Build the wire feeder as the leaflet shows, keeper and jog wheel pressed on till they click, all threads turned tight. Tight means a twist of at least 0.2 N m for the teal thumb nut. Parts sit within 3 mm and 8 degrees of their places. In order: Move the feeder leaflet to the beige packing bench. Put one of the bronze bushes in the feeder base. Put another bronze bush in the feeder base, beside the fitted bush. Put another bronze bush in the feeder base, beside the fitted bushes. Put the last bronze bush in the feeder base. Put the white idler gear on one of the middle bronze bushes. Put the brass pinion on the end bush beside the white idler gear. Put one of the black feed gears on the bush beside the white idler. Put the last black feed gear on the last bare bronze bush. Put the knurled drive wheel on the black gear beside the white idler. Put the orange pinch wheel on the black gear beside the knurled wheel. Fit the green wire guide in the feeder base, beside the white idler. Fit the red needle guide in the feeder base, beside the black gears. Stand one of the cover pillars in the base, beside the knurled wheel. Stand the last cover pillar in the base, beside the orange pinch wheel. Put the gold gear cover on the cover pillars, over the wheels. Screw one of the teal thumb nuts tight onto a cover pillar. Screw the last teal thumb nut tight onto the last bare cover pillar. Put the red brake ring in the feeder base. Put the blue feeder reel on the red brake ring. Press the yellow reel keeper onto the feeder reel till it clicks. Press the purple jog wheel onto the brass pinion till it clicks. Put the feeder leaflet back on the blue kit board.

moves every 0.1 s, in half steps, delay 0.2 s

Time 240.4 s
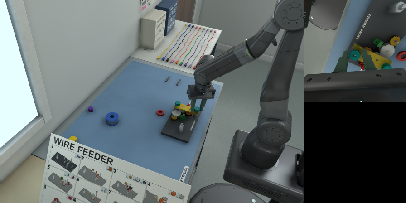C540 R563695469500600499403500474032e605561434

R501500498500488500500
R500498500500536500500
R500498500500574500500
R500498500500598500500
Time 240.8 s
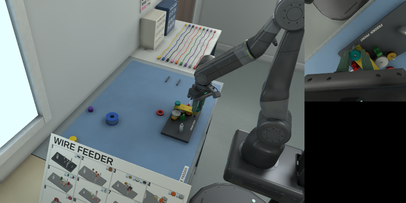C540 R564695469500600500415500448025e605561433

R500498500500608500500
R500498500499608502500
R500498500499608502500
R500500500500608500500
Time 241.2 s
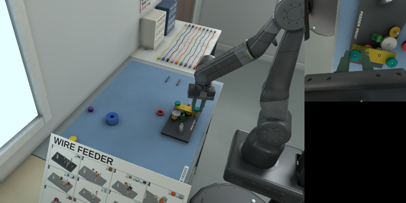C540 R564695469500600500401500517025e605561433

R500500500500608500500
R500500500499610502500
R500500500499610502500
R500500500498608499500
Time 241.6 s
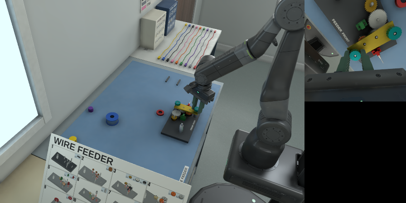C540 R564695469500600500444500583025e605561433

R500500500498608499500
R499500502499608502490
R499500502499608502500
R499500502499602502500
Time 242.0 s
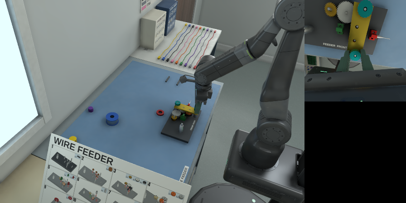C540 R564695469500600500522500597025e605561433

R499500502500564500500
R499500502500524500500
hold
hold
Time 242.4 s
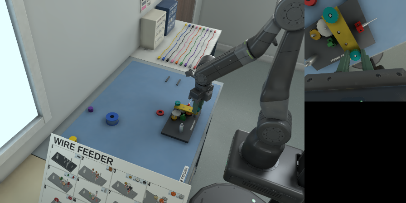C540 R564695469500600500572500569024e605561433

hold
hold
R499500502500526500500
R499500502500552500500
R499500502500562500500
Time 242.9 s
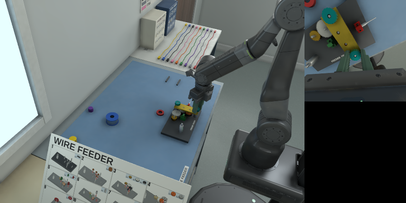C540 R564695469500600500575500566024e605561433

R499500502500564500500
R499498502500566500500
R499498502500564500500
R500500500500492500500
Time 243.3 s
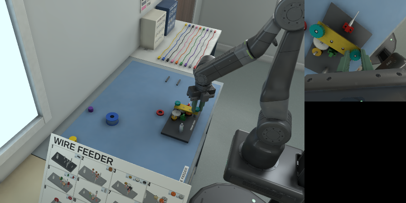C540 R564695469500600500597500525024e605561433

hold
hold
hold
hold
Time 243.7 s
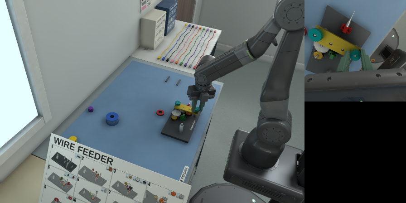C540 R564695469500600500597500522024e605561433

R500500500500522500500
R500500500500546500500
R500500500500556500500
R500500500500552500500
R500500500500534500500
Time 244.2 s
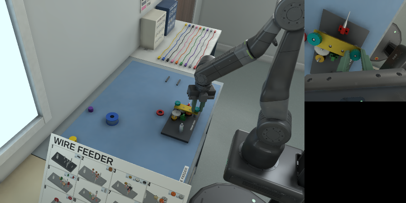C540 R564695469500600500600500506024e605561433

hold
hold
hold
R500500500500512500500
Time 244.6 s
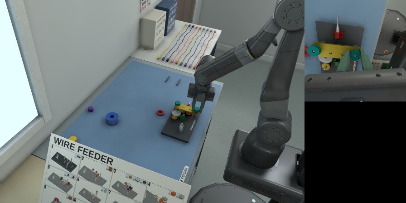C540 R564695469500600500598500482024e605561433

R500500500500524500500
R500500500499530502500
R500500500499528502500
R500500500500520500500
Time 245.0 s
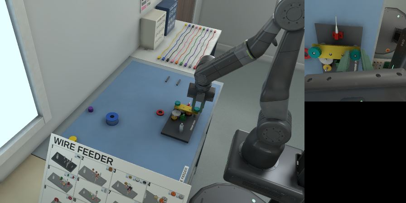C540 R564695469500600500597500474024e605561433

hold
hold
R500500500500502500510
R500500500500502500507
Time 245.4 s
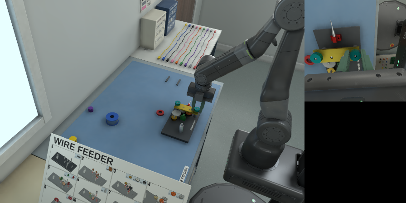C540 R564695469500600500592500462025e605561433

hold
hold
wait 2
R501496498
R501482498
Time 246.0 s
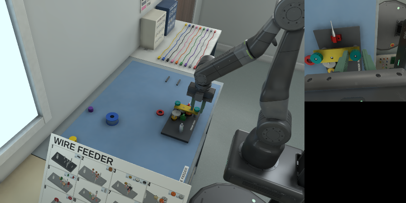C540 R563695469500600500592500461032e605561434

R497466501500498500500
R479448504500490500500
R457438507500480500516
R426452512500466500500
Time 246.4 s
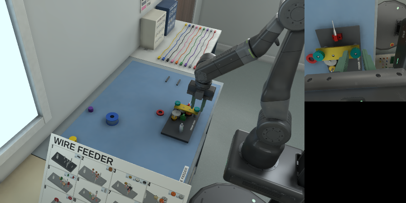C540 R563691469500600500592500462032e608561432

R402476517500456500500
R392500518500450500500
R393514516500446500500
R406530514500450500500
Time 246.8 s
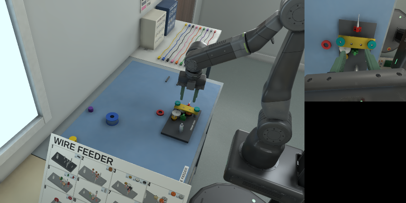C540 R548681472500600500599500484048e605561432

R419544513500458500500
R444554509499468502500
R469556505501478503500
R489544503501488503500
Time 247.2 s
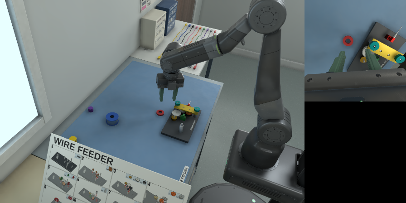C540 R528687475501600500598499520048e586568438

R500530500
R503514499500500500500
hold
hold
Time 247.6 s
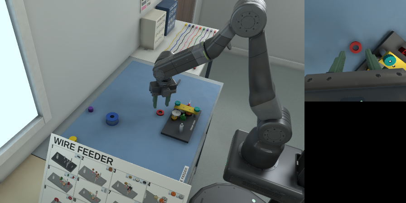C540 R523697476500600500595500531048e577572441

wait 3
R503500499
hold
hold
R503498499
hold
hold
R503504499
R503508499
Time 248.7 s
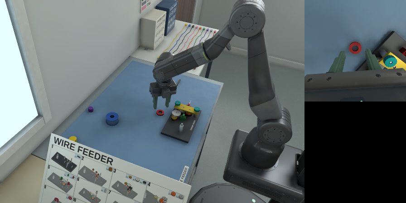C540 R523698476500600500595500531048e577572441

R503518499
R502526497
R501530498
R503530499
